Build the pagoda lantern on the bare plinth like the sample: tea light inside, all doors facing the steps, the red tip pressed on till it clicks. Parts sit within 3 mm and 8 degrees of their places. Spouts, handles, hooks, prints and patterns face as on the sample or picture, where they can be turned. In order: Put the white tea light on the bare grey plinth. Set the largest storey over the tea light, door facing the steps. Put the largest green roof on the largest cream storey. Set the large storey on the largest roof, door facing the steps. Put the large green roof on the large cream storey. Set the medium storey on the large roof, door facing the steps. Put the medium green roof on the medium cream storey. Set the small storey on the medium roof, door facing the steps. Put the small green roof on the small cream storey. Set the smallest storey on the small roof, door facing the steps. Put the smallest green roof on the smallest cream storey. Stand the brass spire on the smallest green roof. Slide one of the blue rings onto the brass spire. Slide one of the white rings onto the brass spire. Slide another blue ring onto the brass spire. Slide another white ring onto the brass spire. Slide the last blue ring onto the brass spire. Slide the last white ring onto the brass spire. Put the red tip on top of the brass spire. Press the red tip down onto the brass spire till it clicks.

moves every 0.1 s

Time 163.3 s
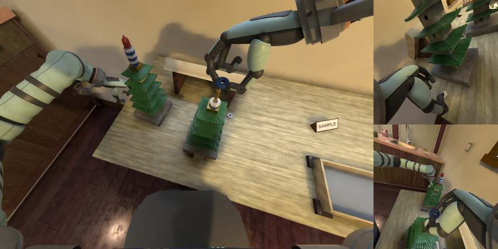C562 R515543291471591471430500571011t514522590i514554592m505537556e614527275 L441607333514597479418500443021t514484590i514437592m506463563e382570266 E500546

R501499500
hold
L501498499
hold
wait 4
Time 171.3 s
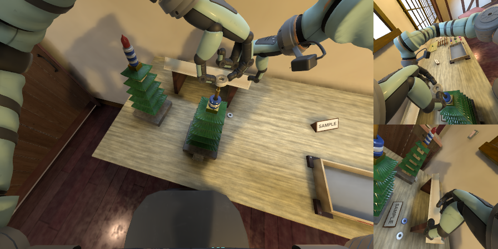C562 R539565322500600501429499571020t514517591i514562591m505537562e619537271 L515543292506597475403500475011t514478591i515446592m506462555e423530297 E500546

hold
hold
L500499499501500502500
L500500499501500505500
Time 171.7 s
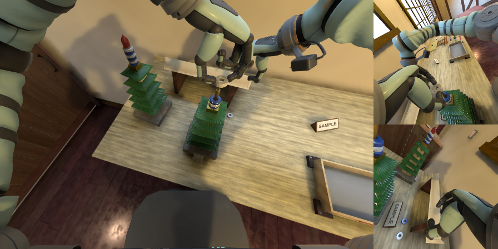C562 R539565322500600501429499571020t514517591i514562591m505537562e619537271 L515543292505597475403499475011t514478591i515446592m506462555e423530297 E500546

L500501499501500506500
L500502499502500505500
L499504499
L499506499
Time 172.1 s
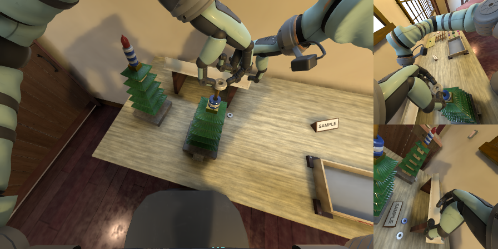C562 R539565322500600501429499571020t514517591i514562591m505537562e619537271 L515545292499597477403493475011t514478591i515446592m506462555e425528297 E500546

L499507499
L499508499
L499510498
L499512499
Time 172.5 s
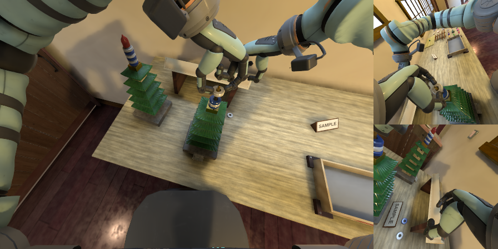C562 R539565322500600501429499571020t514517591i514562591m505537562e619537271 L515550292499597477403493475011t514478591i515446592m506462555e425530297 E500546

L499510499
L499507499
L499505499
L499503499
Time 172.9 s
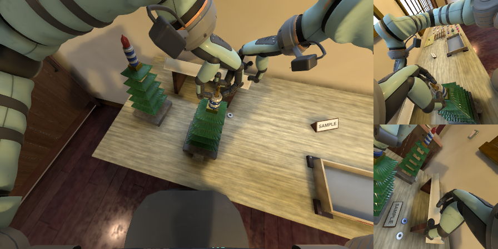C562 R539565322500600501429499571020t514517591i514562591m505537562e619537271 L515553292499597477403493475011t514478591i515446592m506462555e424533298 E500546

hold
hold
hold
L499500499t499499499i500502499
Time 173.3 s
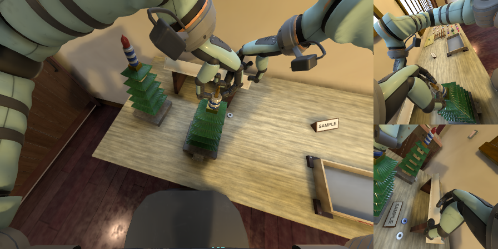C562 R539565322500600501429499571020t514517591i514562591m505537562e619537271 L515554292499597477403493475011t514477591i515446592m506462555e424534298 E500546

Lt500500499i500501500
Lt500501500i500499500
L500498499t500502500i500498500
L500497499t500503501i500497500
L499495498t500504501i500497500
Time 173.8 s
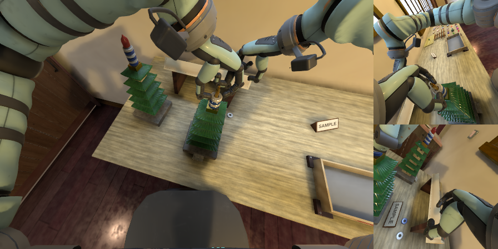C562 R539565322500600501429499571020t514517591i514562591m505537562e619537271 L515553292499597477403493475014t514479591i515443592m506462555e424533298 E500546

L499489498t499508500i499491499m500501503
R499500499 L499482499t498509500i498489499m500500505
R498508499500501500500 L497471502t498508500m500500505
R496518499 L492463506502500500500t499504500m500500505
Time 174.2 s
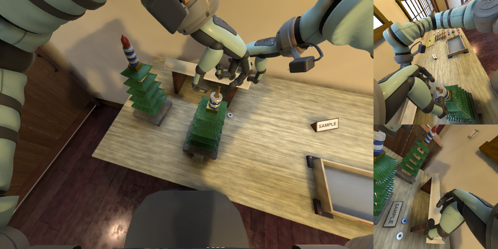C562 R539567322500600501430499571020t514517591i514562591m505537562e619538271 L515546293499597477403493475028t513488591i513433592m506463559e425528297 E500546

R494530498499502500500 L481468518505500500500
R492540497499503501500 L469480528508501500500
R491545499500504501500 L458492525509501499500e471510493
R492545501500504500500 L452501515509500499500
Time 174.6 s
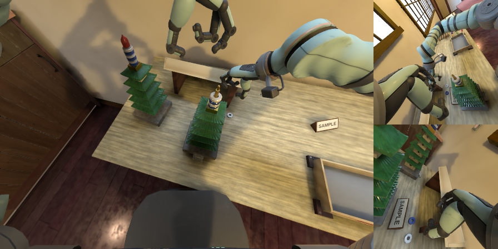C562 R536584322499600499433499574020t514517591i514562591m505537562e619546273 L503537303499599487403496476030t512490591i513432591m506463562e416526294 E500546

R493541501500503500500 L450508503509500500500
R494534500500503500500 L452511493508500500500
R496523499 L462510489506500500500
R498513499 L473508490504500500500
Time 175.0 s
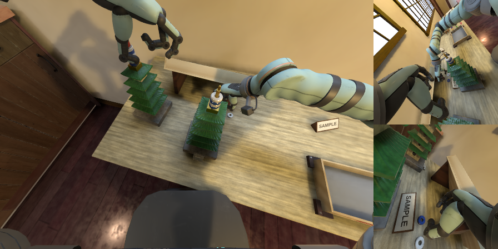C562 R534598322499600499436500577020t514517591i514562591m505537562e617556274 L485541303500600498403500475030t512490591i513431591m505463562e398531285 E500546

R500506500 L486504494
R500501500
hold
R500498499
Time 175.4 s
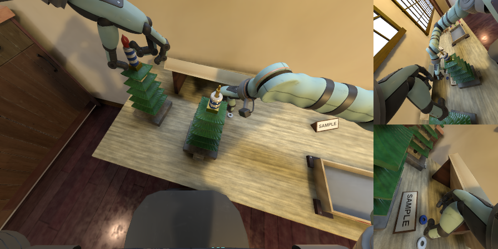C562 R534601322499600499436500577020t514517591i514562591m505537562e617557274 L480542301500600501403501475030t512490591i513431591m505463562e394533282 E500546

hold
hold
hold
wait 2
R501508502
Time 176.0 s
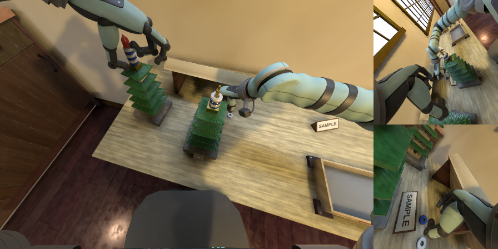C562 R534601322499600499436500577020t514517591i514562591m505537562e617557274 L480542301500600500403500475030t512490591i513431591m505463562e394532282 E500546

R502518505
R501526504
R500529502
R500523500
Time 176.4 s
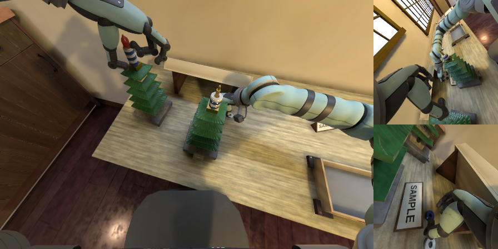C562 R534612324499600499436500577020t514517591i514562591m505537562e616564273 L480543301500600500403500475030t512490591i513431591m505463562e394532282 E500546

R500513499 L500498498
R500505498
hold
L500499499
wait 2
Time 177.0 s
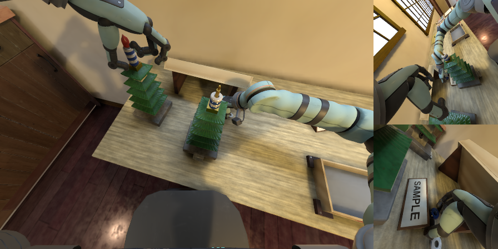C562 R534616324499600499436500577020t514517591i514562591m505537562e616566273 L480542301500600500403500475030t512490591i513431591m505463562e394532282 E500546

hold
hold
R501498500
hold
R500499499
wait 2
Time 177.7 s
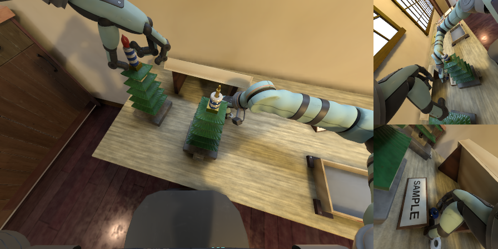C562 R535616324499600499436500577020t514517591i514562591m505537562e616566273 L480542301500600500403500475030t512490591i513431591m505463562e394532282 E500546

Rt501505500i501495500
R500499499
R500500499
Ri500495500
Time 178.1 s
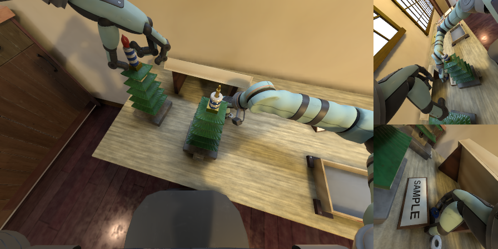C562 R535617324499600499436500577013t514521591i515557591m505537562e616566273 L480542301500600500403500475030t512490591i513431591m505463562e394532282 E500546

hold
Rt500502499
Rt499499499i500499499
Rt500502499i501498499m500500499
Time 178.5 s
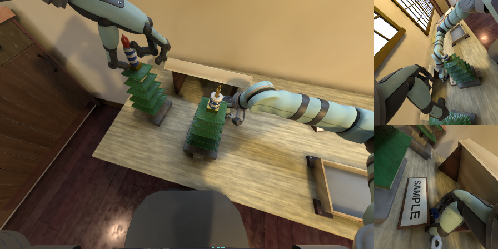C562 R535617324499600499436500577012t514521590i514555591m505537562e616566273 L480542301500600500403500475030t512490591i513431591m505463562e394532282 E500546

Rt500504499i501495498m500500497
R500495499t501505498
R500490499t501506498i501494498m500500497
R499487499i501494498m500500497
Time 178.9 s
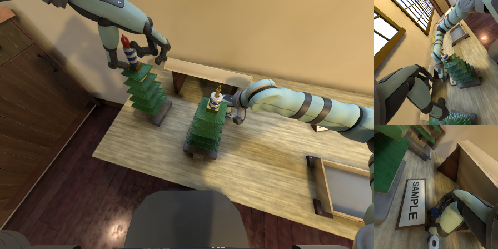C562 R535614324499600499436500577010t515523590i515554591m505537559e616565273 L480542301500600500403500475030t512490591i513431591m505463562e394532282 E500546

R499487499i501493498
R500491499m500500497
R500496499
hold
Ri501494497m500500498
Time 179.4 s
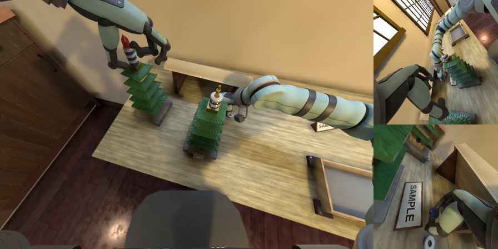C562 R535612324499600499436500577010t515523590i515554592m505537555e616563273 L480542301500600500403500475030t512490591i513431591m505463562e394532282 E500546

R499497498t500504498m500500498
R498487495500499500500
R498475493500497500500m500501498
R497462493500493500500t500504499m500501499
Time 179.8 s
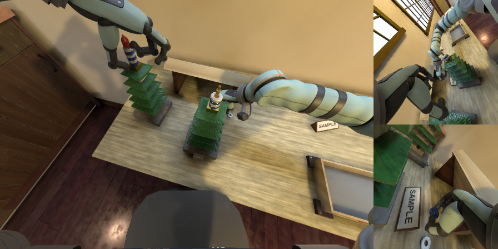C562 R534605322499600499433500575010t515523590i515554592m505537553e617560273 L480542301500600500403500475030t512490591i513431591m505463562e394532282 E500546

R495452494500489500500
R493448491500486500500
R491447486500485501500
R491447483500484500500
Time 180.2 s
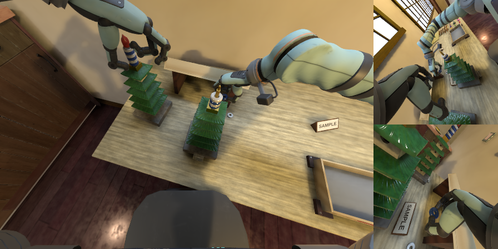C562 R531582318499600499419499559011t515523591i515554592m505538553e617548275 L480543301500600500403500475030t512490591i513431591m505463562e394532282 E500546

R490448483499484500500
R489448482499485500500
R488449481500485500500
R488450479500484500500
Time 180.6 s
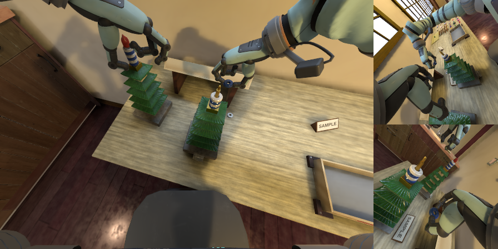C562 R526560310500600499408500539011t515523591i515554592m505538553e615537277 L480542301500600500403500475030t512490591i513431591m505463562e394532282 E500546

R486451477499484500500
R484454474499485501500
R483458471500485501500
R483471469500487500500
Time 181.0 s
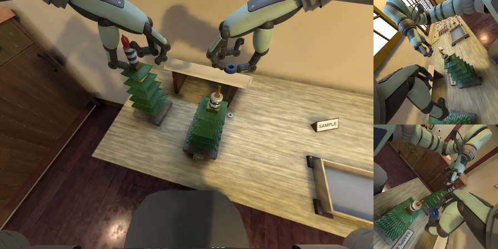C562 R519542299499600499401499517011t515523591i515554592m505538553e609528281 L480542301500600500403500475030t512490591i513431591m505463562e394532282 E500546

R483485471500491500500
R489499482499495500500
R496508493
R500507498
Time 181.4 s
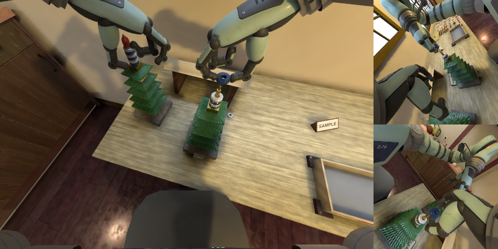C562 R515542292500600498400500510011t515523591i515554592m505538553e605526283 L480543301500600500403500475030t512490591i513431591m505463562e394532282 E500546

hold
hold
hold
R500500499
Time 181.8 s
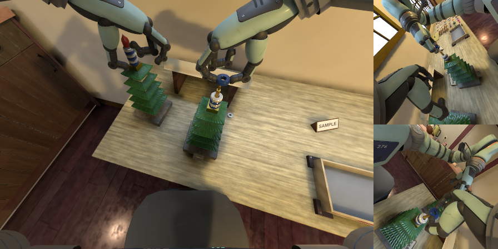C562 R515542292500600498401500510011t515523591i515554592m505538553e605526283 L480542301500600501403500475030t512490591i513431591m505463562e394532282 E500546

R500502499
hold
hold
R500499499
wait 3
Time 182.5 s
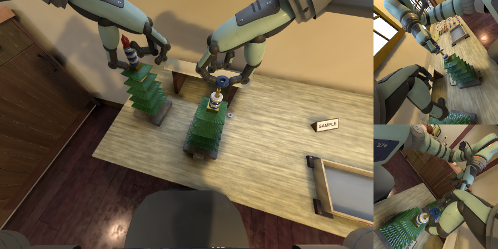C562 R515543292500600498401500510011t515523591i515554592m505538553e606527283 L480542301500600500403500475030t512490591i513431591m505463562e394532282 E500546

R500500499501500501500
R500502499502500502500
R500505499
R500507499
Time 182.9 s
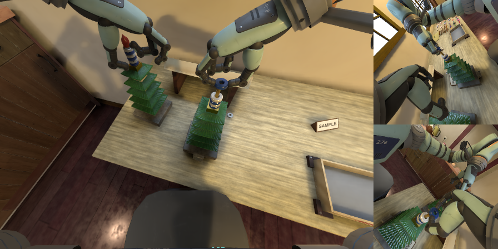C562 R515545292498600500401498510011t515523591i515554592m505538553e607528283 L480542301500600500403500475030t512490591i513431591m505463562e394532282 E500546

R500508499
R500507499
R500506499
R500506499
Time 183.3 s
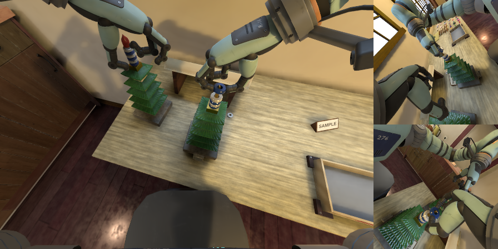C562 R515549293498600500401498510010t515523591i515554590m505538553e607530283 L480542301500600501403500475030t512490591i513431591m506463562e394532282 E500546

R500507499
R500508499t499505498
R500509499
R500508500
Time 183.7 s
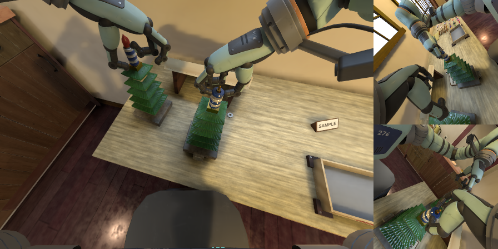C562 R515552293498600500401498510010t514523590i515554591m505538553e608532283 L480543301500600500403500475030t512490591i513431591m505463562e394533282 E500546

R500501500t500505498i501493498
R500499498501500500500
hold
hold
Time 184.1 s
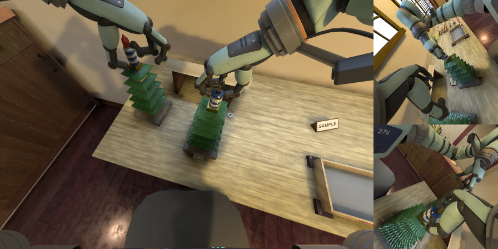C562 R515552293498600500401498510010t514523590i515554592m505538553e608532283 L480542301500600501403500475030t512490591i513431591m505463562e394532282 E500546

hold
Rt501503499i501494497
hold
hold
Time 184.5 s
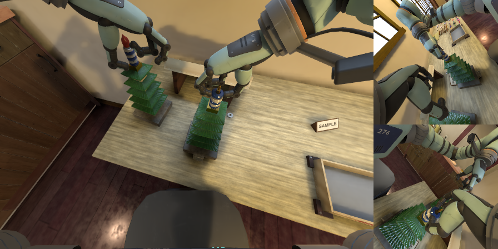C562 R515552293498600500401498510010t515523590i515554591m505538553e608532283 L480542301500600500403500475030t512490591i513431591m505463562e394532282 E500546

Rt500503499
hold
hold
R500500499t500502500i500497499
Rt501500500i500499500
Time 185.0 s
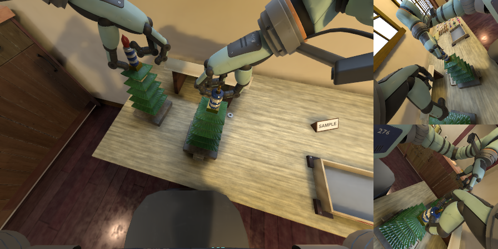C562 R515552293498600500401498510010t515523590i514555592m505538553e608533283 L480542301500600501403500475030t512490591i513431591m505463562e394532282 E500546

Rt500499500i500501500
R500499499t500498500i500501500
R500498499t499497501i500502500
R500495499t500496500i500502499
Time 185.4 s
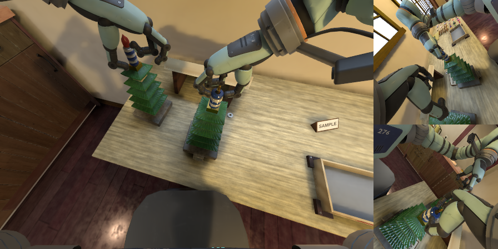C562 R515552292498600500401498510014t514521591i514557592m505538553e608532283 L480542301500600500403500475030t512490591i513431591m505463562e394532282 E500546

R500489499t499494500i499506499m500499504
R501485500t499496500i499505500m500500505
R507486505500502500500t499498500m500500505
R514492511500505500500i500501500m500500505
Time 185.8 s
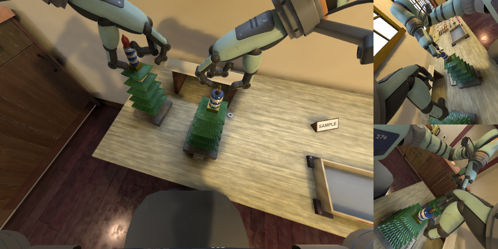C562 R517547294498600500401498512021t514516590i514562592m505537558e608530282 L480542301500600501403500475030t512490591i513431591m505463562e395532282 E500546

R519511515499511500500m500500504
R522529518499517500500m500499504
R523537519500519499500
R521538517500519499500
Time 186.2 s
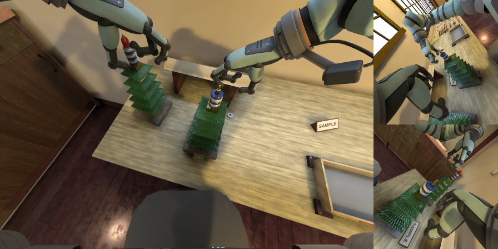C562 R527560303498600499407499536020t513517590i514562591m505536562e616534275 L480542301500600500403500475030t512490591i513431591m505463562e394532282 E500546

R520538517500519500500
R521538517500519500500
R521538517500519499500
R521538518499519499500
